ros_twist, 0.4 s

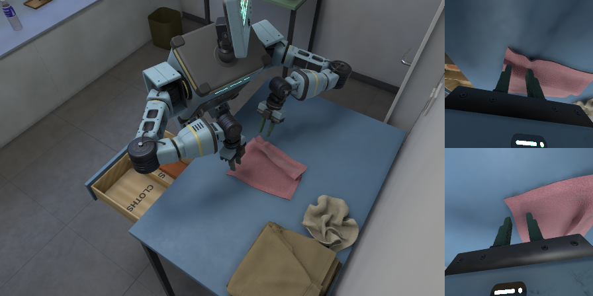R 419 -155 861, 12 4 -99, -36 93 0, 29. L 349 47 859, 11 -39 -91, 96 27 0, 29. Base. Camera 1080 -635 1962, -53 34 -77, 56 83 -3

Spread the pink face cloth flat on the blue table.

right_twist: {linear: {x: 0.085, y: 0.037, z: 0.034}, angular: {x: 0.00, y: 0.00, z: 0.00}}
right_gripper: {position: 0.027}
left_twist: {linear: {x: 0.084, y: 0.040, z: 0.035}, angular: {x: 0.21, y: 0.15, z: 0.58}}
left_gripper: {position: 0.025}
cmd_vel: {linear: {x: 0.000, y: 0.000}, angular: {z: 0.000}}
